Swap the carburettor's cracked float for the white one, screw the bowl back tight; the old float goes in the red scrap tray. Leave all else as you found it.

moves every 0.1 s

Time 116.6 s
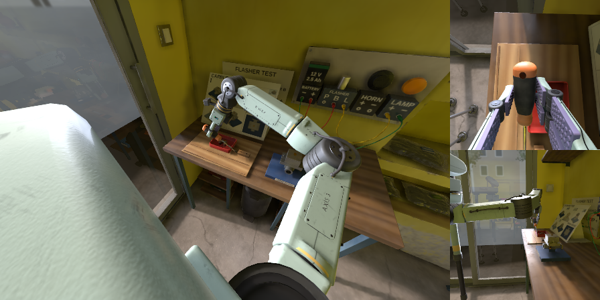C544 R485605395459589521545500589033e566572314

R515481517510501521500
R513484514509501518500
R508489510506500512500
hold
R501499501
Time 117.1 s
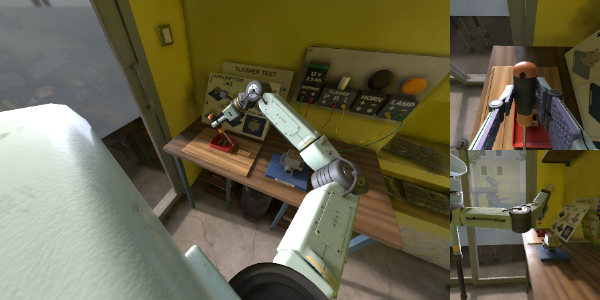C544 R490598401437571532546500589033e573584308

R500500500500501500500
hold
R500500499500500500500
R502504499500500500505
R505510497
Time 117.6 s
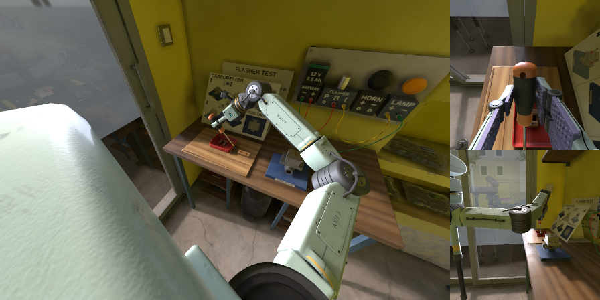C544 R491599401438571532546500589033e574584308

R506513496
R506513496
R507506495499499497500
R511497492496500492500
R512489490494500489500
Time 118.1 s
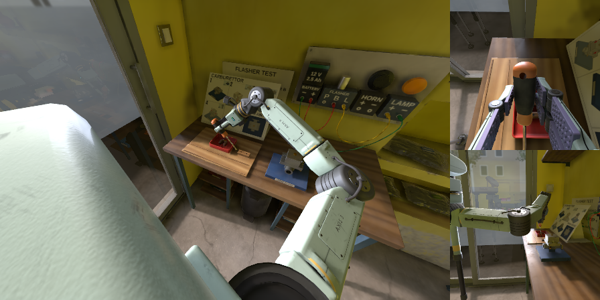C544 R494603398441574531546500589033e576584305

R512488490493500488500e495474506
R511489492494500488500
R511490494494500488500
R512491494494500487500
R513492495494500488500
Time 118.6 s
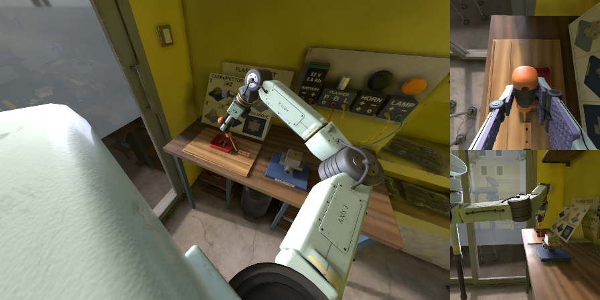C544 R501597394458588522546500589032e573571308

R513493496494500488500
R513493495493500488500
R513494494493500487500
R513495494494500487500
R514496494494500488500
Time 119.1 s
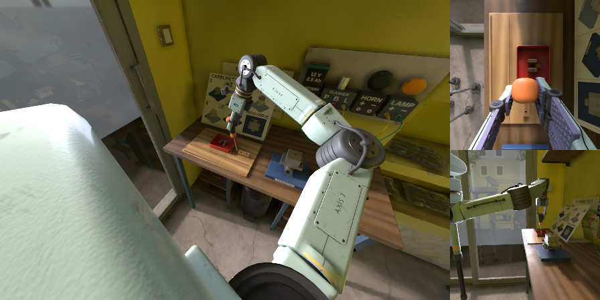C544 R508594391479597511546500589032e567560311

R514497493494500488500
R514498493494500487492
R514499493494500487500
R510500495495500490500
R505500497497500495500
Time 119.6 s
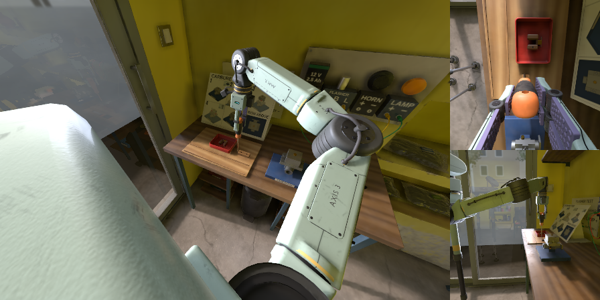C544 R514593388498600501546500589032e563553313

R501498500
R498496501
R497491502500500499490
R497485501
R499486500
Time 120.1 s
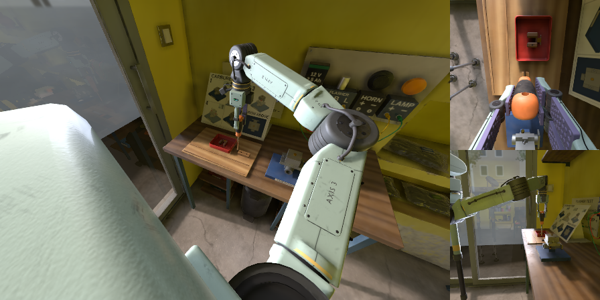C544 R514590388501600500546500589031e560551314

R500492500
hold
R500500500
hold
hold
hold
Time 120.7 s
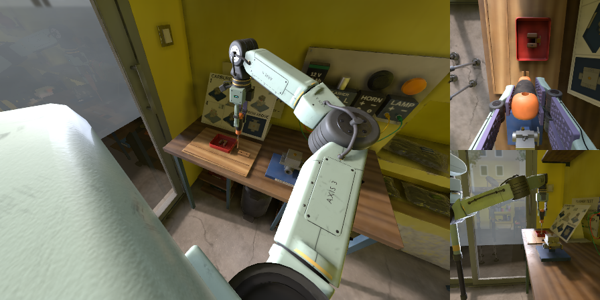C544 R514588388501600500546500589031e560550314

R513492493500495501500
R527484486501491501500
R537477481501490501500
R539475480500489501500
R539475480499489500500
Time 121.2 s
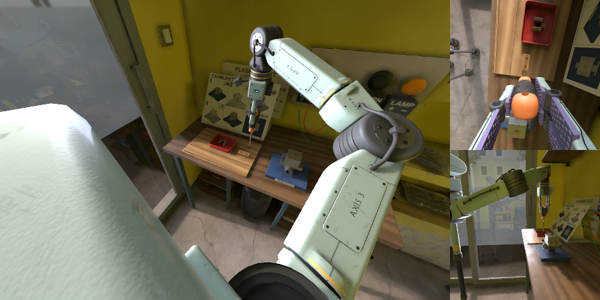C544 R529578380498600501531499595031e569548305

R539477480499489499500
R536481482499489499500
R530487485500490500500
R525492487500490500500e511495483
R523494488500489500500e509491482
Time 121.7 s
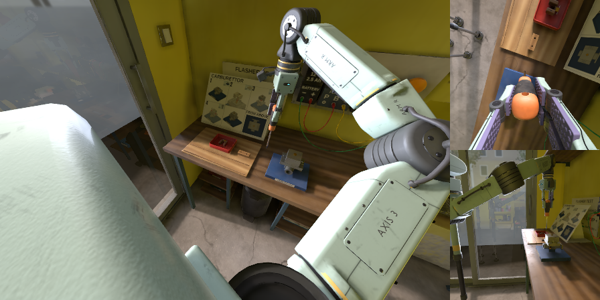C544 R546571371499600501512499599031e577545294

R523496488499489500500e508493483
R523497488499489500500
R523498489500490500500
R523498489500490500500
R522499489500489499500
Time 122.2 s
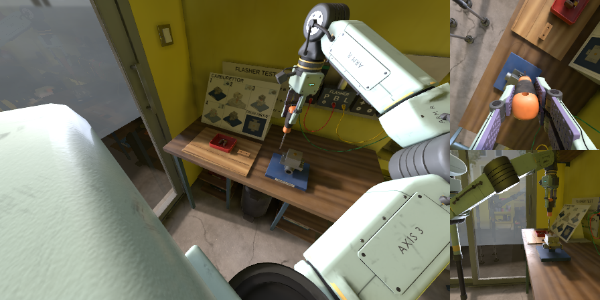C544 R558569365498600500493500600031e582544286

R519499491500490499500
R511499495500494500500
hold
hold
hold
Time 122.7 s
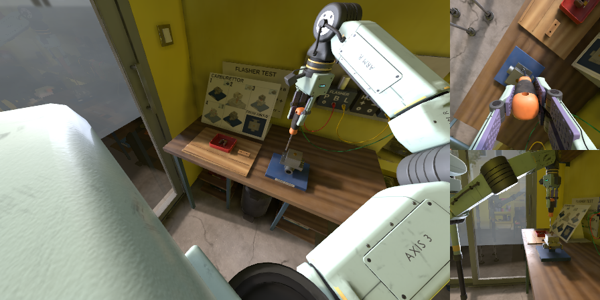C544 R562569363499600500485500599031e584545283

R500503498500517500500
R500506496500532500500
R500506496500526500500
R500505498
R500504500
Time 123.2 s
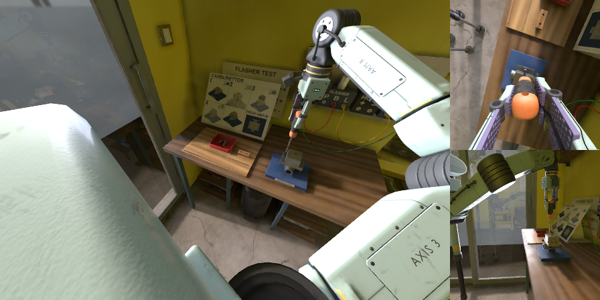C544 R562571362499600501517500599031e585544281

R500503500
R500501501
R501500502
R501500503
hold
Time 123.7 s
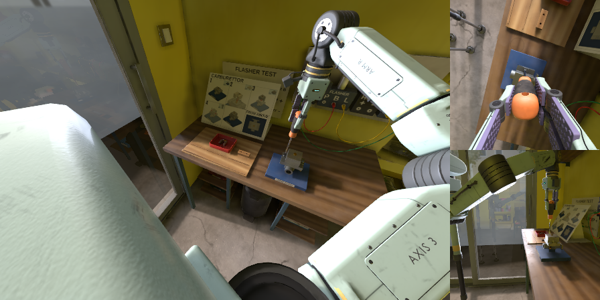C544 R562572363499600500516501599031e585544282

R501501502
R501502502
R500503501
R500505500
hold
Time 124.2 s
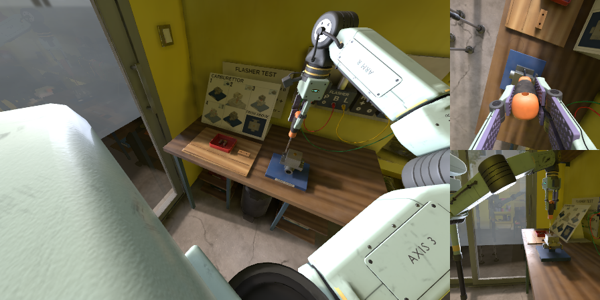C544 R562572363499600500516500599031e585545282

hold
hold
hold
R501502500
R500500500
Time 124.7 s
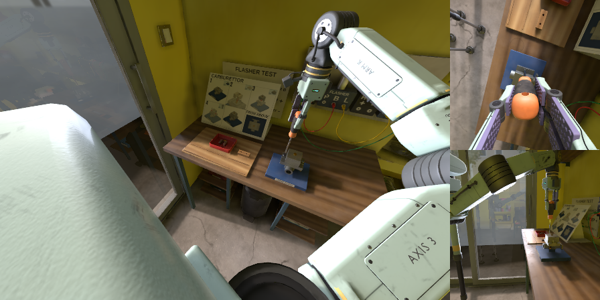C544 R562572363498600500516500599031e585545282

R501499501
R501499502
R501500502
R501500502
hold
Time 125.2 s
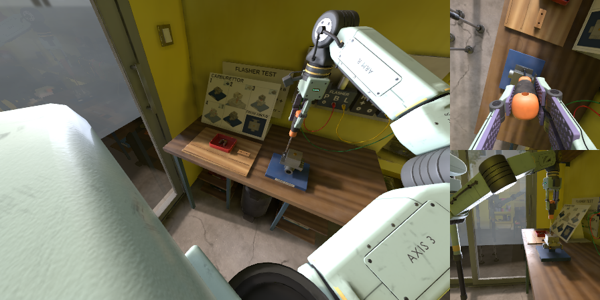C544 R563572364499600500516500599031e584544282

R500501501
R499502500
R499502499
R500503498
R500504498
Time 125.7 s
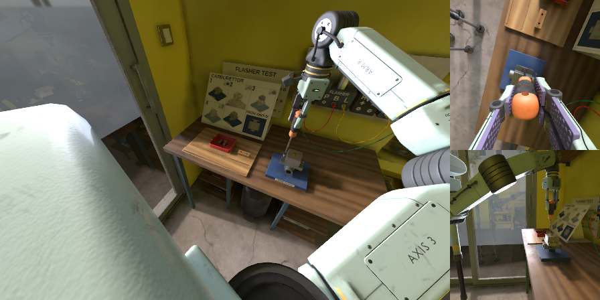C544 R562572363499600501516500599031e585544282

hold
R500505500
hold
hold
R500503500
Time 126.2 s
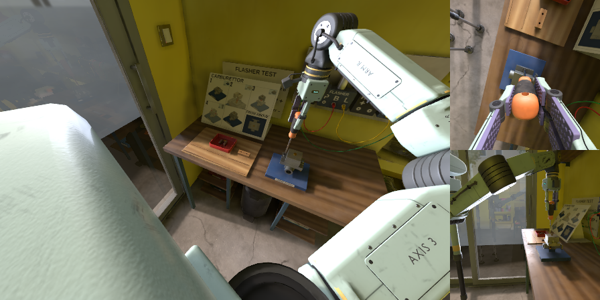C544 R562573363499600500516500599031e585545282

R500503500500504500500
R501503500500523500500
R501504501500543500500
R501504501500554500500
R501504501499557500500
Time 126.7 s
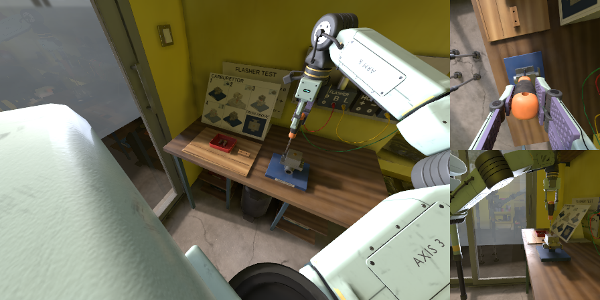C544 R562573363500600501570499572031e584542280

R501504501499556500500
R501504501500557501500
R501504500500556501500
R501504500500557501500e500497498
R501504500499556500500e500500501
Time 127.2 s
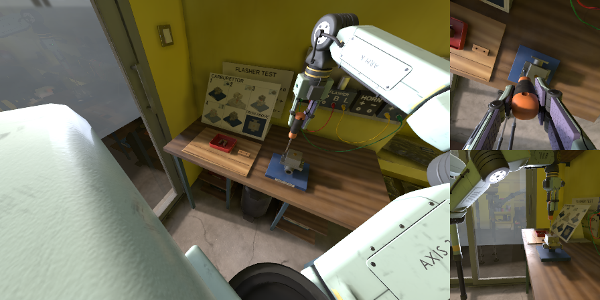C544 R563573363501600502598500479031e582536278

R501504500499557501500e502505503
R501504500500556501500e501502500
R500504499500556501500e501502500
R500504499500556500500e501502500
R500504500500557500500e500500500
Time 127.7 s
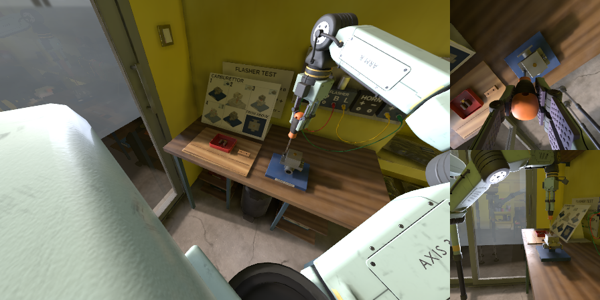C544 R563573363501600501534500406031e582536278

R500504500500557501500e501502501
R500504500500557501500e500499499
R500504500500557501500e502503500
R500503500500551500500e501502500
R500499500500521500500
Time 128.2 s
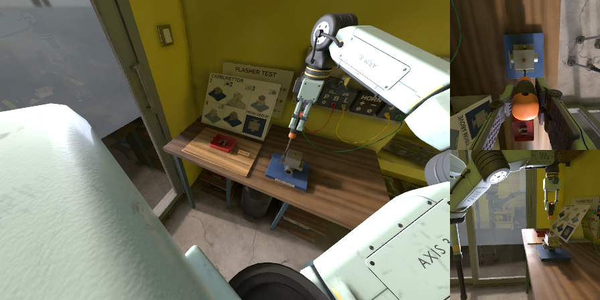C544 R563573363501600499445500417031e582536278

R500496501500488500500
R500495501500460500500
R500497501500445500500
R500500501500440500500e504510504
R500500501500439500500
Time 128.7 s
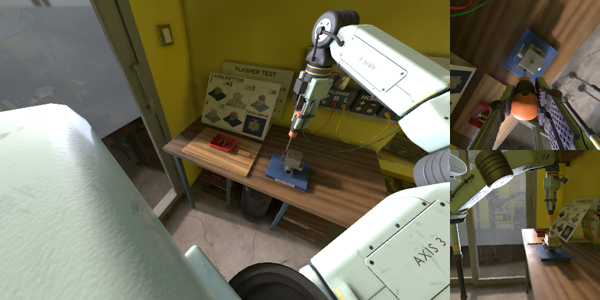C544 R563572363501600500523500403031e583540280

R499499501500438500500
R500500501500438500500
R500500501501437500500
R499500501500437500500e501503501
R499500500500439499500
